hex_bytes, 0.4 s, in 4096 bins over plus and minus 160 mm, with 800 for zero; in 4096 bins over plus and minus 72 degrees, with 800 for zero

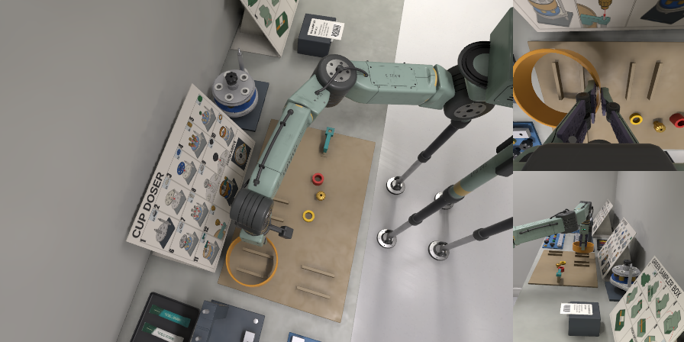R -54 876 180, 0 100 0, 29 0 96, 7. Base. Camera 961, -6 92 38, 100 7 0

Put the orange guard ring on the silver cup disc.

92EA6A3FF8018047CEFFF800800800
